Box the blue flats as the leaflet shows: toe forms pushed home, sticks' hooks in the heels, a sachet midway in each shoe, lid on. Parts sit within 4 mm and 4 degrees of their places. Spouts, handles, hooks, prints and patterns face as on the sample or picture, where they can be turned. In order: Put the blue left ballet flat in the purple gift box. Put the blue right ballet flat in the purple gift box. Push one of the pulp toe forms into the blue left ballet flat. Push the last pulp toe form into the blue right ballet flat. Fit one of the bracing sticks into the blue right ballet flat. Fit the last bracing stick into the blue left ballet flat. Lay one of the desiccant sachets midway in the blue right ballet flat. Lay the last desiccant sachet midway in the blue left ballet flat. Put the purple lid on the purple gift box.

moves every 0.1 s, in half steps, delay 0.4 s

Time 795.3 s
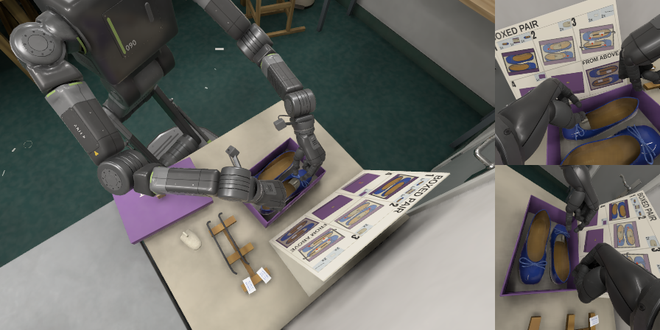C565 R515692310496600493596506526000t521544580i517548625m506543575r490540566l478539560e421661318 L542694332478591466431510572002t515466625i516441626m506457571r490459561l478461556e506665438

Lr500500502l500499501
hold
Lr500501501l500499501
hold
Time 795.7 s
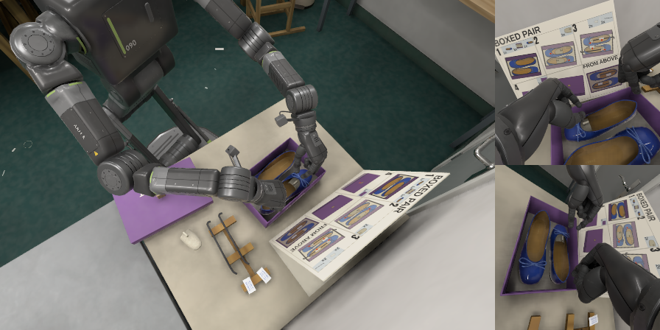C565 R515691309496600493596506526000t521544580i517548625m506543575r490540566l478539560e421660318 L542691332478591466432511572002t515466625i516441626m506457574r490459564l479462558e507663438

Rt500500507i499509502
Rt498492529i498522504
Rt496467543i498542503l501500500
Rt495449535i499549498
Rt496454516
Rt498471501
Rt499488498i500506498
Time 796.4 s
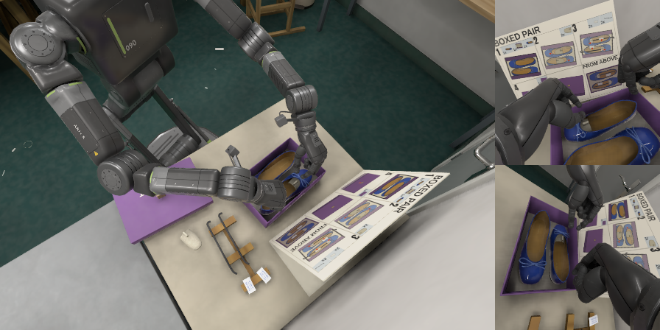C565 R515692310496600493596506526000t521544590i516556627m506543575r490540566l478539560e421660318 L542691331478591466432511572002t515466625i516441626m506457574r490460566l478461559e507663438

hold
hold
hold
Rt500499500
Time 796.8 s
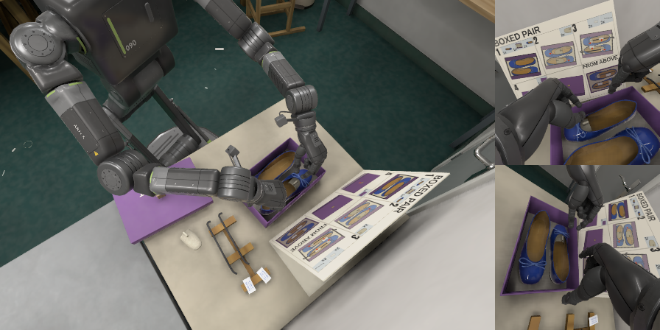C565 R515692310496600493596506526065t515493624i515604624m506543575r490540566l478539560e421660318 L542691331478591466432511572002t515466625i516441626m506457574r490460566l478461559e507663438

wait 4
R487498497502498500500t500503501i500496501e490496490 Lt500498500i500502500
R474502491502494500500t500508502i500487502 Lt501495499i501505499
R453506483504490499500t500513501i500483501 Lt501488496i502511496m500500498r500499498l501500498
R436510479508486500500t500512501i500486501 Lt500499500i500501500m500499500r500499500l501500500
R416512471510480500500t500510500i500488500 Lr500500501
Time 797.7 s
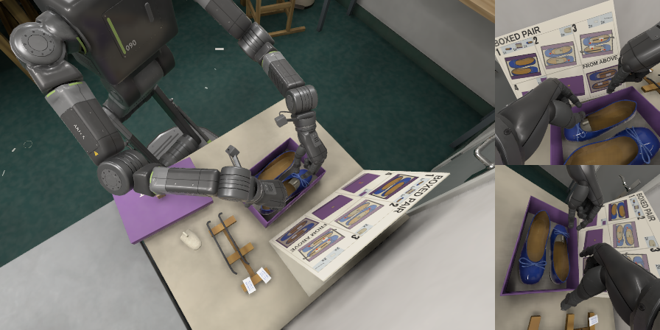C565 R515692310496600493596506526072t515488623i515605624m506543575r490540566l478539560e421660318 L542691331478591466432511572002t515466625i516441626m506457574r490460566l478461559e507663438

R403516468510476500500t500510500i500487500 Lm500500501l500500501
R394516463512474499500t500510500i500488500
R394516463513474501500t500510500i500488500
R394518461513474503500t500509500i500488500
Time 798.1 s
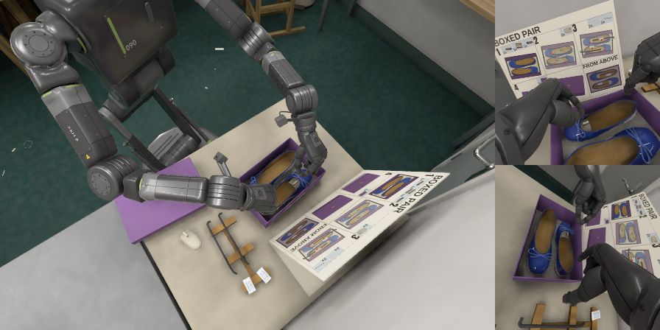C565 R507693307496600496595505532051t515500625i515589625m506543575r490540566l478539560e413662315 L542691331478591466432511572000t516459623i517447624m506457573r490459565l479461558e507663438

R394518463513474503500t500509500i500488500
R394518463513476503500t500509500i500495500
R398516465511476504500t500510500i500495500
R412514470509478504500t500512500
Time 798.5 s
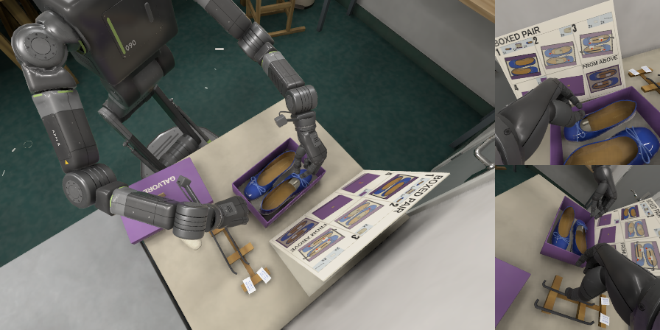C565 R486697299497600503588501548033t515511625i515575626m506543575r490540566l478539560e398664310 L541691331478591466432511572000t515463624i516444626m506457574r490460566l479461559e507663438

R427510475509482504500t500504499i500493499m500500499
R448508485507488503500t501516495i502483494m500500497r500500498l501501498
R467504491504492501500t500502499i500499499m500501500r501500500l501500500
R483500496t501512497i501493497m500500499r500500499l501500499
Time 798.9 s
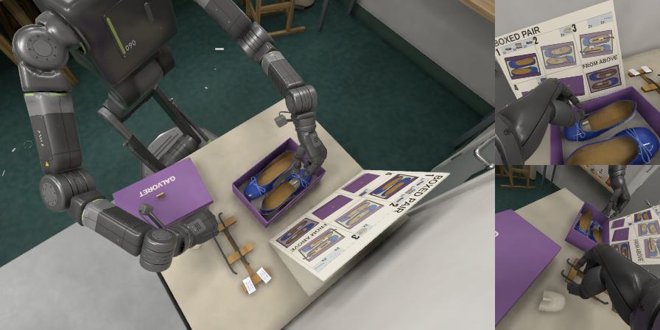C565 R465701292494599511578498563017t515522625i516565626m506543575r490540566l478539560e386663307 L541691331478591466432511572000t515463624i516444626m506457574r490460566l479461559e507663438

R492498500500498502500t502516495i502489495m500500497r500500497l500500497
Rt502520492i503482492m500500497l501500497
Rt499492503i498511504m500500502r500500501l500500501
Rr500500502l500500502
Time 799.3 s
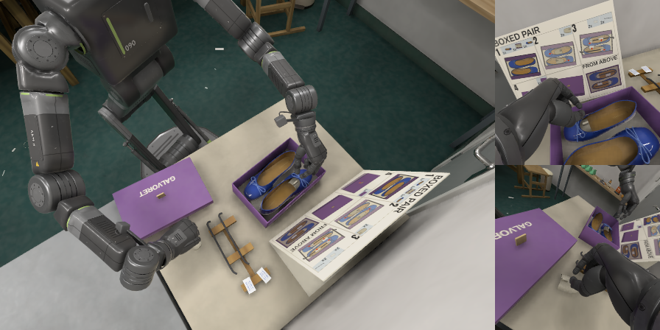C565 R453703288491598515572496570000t516535622i517552622m506543573r490540565l479539559e381661306 L541691331478591466432511572000t515463624i516444626m506457574r490460566l479461559e507663438

Rl500500502
Rr500500501l500500501
R499502504r500500501
R500510508500498500500
